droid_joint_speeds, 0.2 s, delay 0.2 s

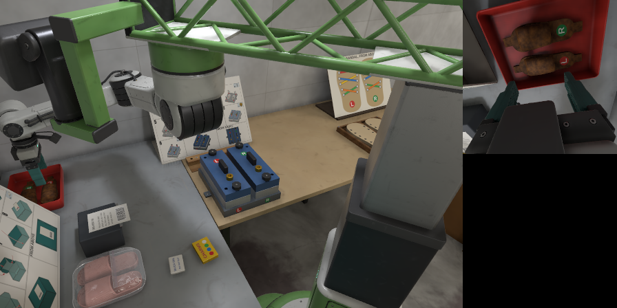R joints 32 78 -98 87 78 -82 6, 924 49 73, 1 0 -100, 77 -64 1, 83. Torso joints 439. Base. Camera 16 479 717, 34 -74 -58, -91 -42 1

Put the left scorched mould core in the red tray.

[0.36, 0.15, 0.14, 0.79, 0.12, -0.20, 0.40, 0.12, -0.002, 0.000, 0.000, 0.00]
